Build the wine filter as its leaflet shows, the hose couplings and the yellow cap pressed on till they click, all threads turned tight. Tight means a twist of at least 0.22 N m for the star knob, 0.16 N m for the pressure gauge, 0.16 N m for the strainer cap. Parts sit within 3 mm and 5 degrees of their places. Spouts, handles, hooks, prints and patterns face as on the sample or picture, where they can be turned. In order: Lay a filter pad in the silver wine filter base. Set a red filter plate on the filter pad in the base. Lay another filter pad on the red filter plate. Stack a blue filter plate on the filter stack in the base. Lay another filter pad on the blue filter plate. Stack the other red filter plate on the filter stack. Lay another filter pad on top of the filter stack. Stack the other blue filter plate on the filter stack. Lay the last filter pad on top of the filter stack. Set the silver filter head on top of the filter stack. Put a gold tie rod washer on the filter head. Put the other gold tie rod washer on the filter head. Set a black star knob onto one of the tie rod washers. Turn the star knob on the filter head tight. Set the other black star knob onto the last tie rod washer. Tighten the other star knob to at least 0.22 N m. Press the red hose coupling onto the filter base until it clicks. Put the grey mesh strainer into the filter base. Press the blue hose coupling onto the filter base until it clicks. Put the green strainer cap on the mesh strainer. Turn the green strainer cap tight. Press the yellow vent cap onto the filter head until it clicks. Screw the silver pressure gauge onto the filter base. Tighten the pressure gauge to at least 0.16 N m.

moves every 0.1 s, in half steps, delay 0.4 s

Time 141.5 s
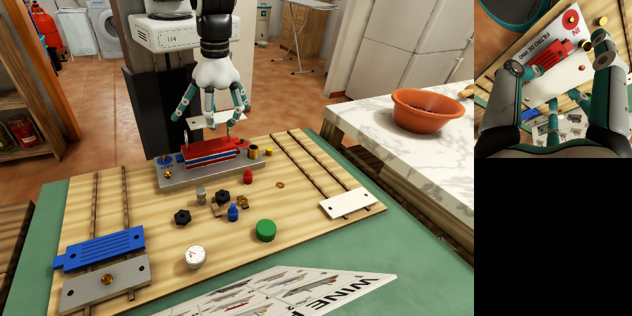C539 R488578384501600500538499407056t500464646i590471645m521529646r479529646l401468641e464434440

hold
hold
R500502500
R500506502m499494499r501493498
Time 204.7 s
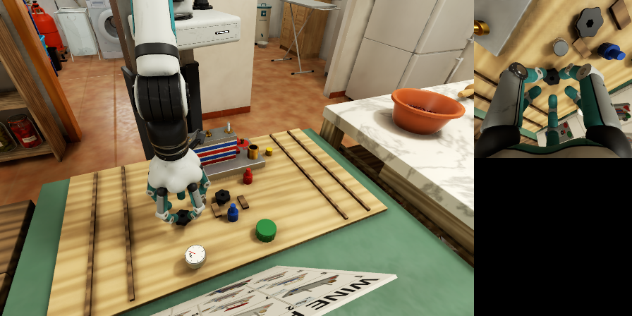C539 R473606337500600500522500403045t500469647i528491646m518525646r482524646l471490646e461467403

hold
hold
Rt500504500i498501500m499498500r502498500l502501500
Rt500505500i496501500m498496500r503496500l504501500
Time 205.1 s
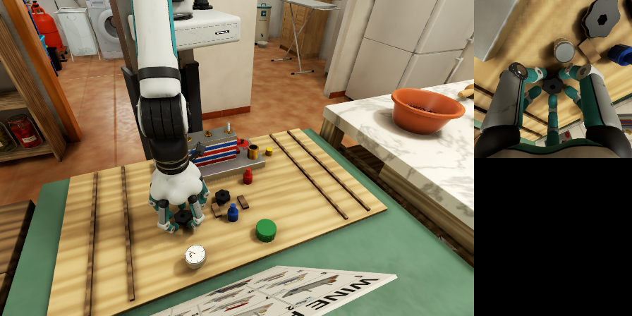C539 R472614337500600500522500403045t500469647i528491646m518525646r482524646l471490646e461472400

Rt500505500
Rt500505500i496501500m497496500r503496500l504501500
Rt500505500i496502500m497497500r503496500l504502500
Rt500500499i496502500m499499500r500499500l504502500
Rt500504498i497501498m497497498r503496497l503501498
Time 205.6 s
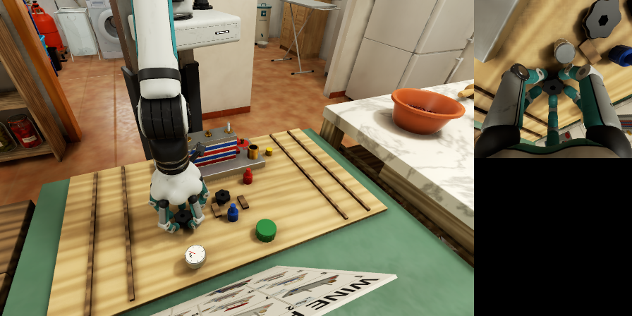C539 R472614337500600500522500403040t500472647i527491646m517523646r484523647l473491646e461472400

Rt500510495i489503494m493490494r508489493l511503494
Rt500515493i482506490m488484490r512483489l518506490
Rt500516492i481506489m487482488r513482488l520506489
R500496502m488483489r513482489l519506490
R500492502
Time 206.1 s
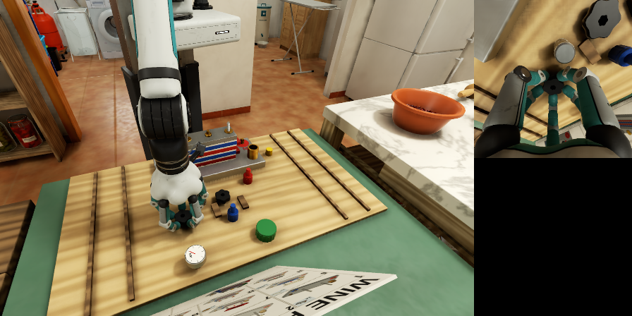C539 R472614337500600500522500403035t500475647i523492647m515521647r485521647l476492647e461472400

R500482502i482507490
R500470504500498500500
R499456514
R497442530500496500500
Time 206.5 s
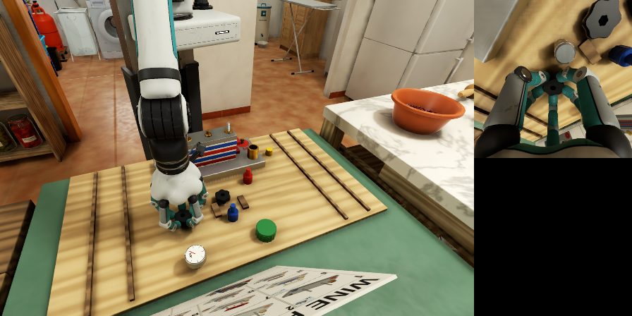C539 R472614337500600500522500403031t500477646i522492646m514520646r486519646l477493646e461472400

R496432548500494500500
R494430564500494500500
R495430572500494500500
R495432576500492500500
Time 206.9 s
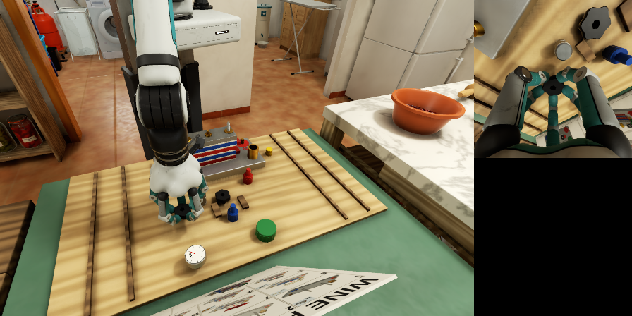C539 R472608339500600500523500403031t500477646i522492646m514520646r486519646l477493646e461467403

R495436580502492500500
R495440582502492500500
R495448580502492500500
R495456578502492500500
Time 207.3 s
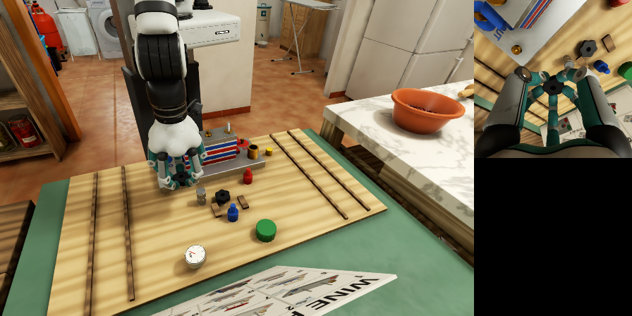C539 R471594351500600500528500404031t500477646i522492646m514520646r486519646l477493646e459452415

R495470568502492500500
R496490552500494500500m489483490r512482489l519504490
R497502532
R499506514
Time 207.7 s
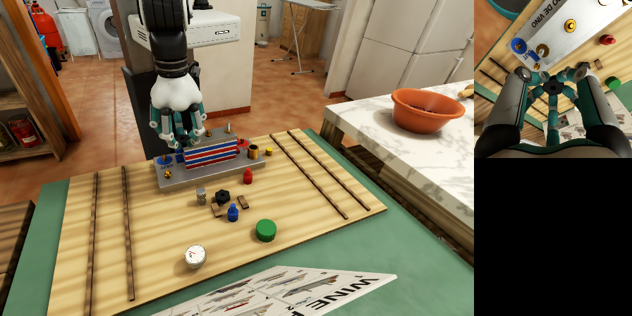C539 R471581369500600500534500406031t500477646i522492646m514520646r486519646l477493646e457438431

R498504502502500500500
R498502500
hold
hold
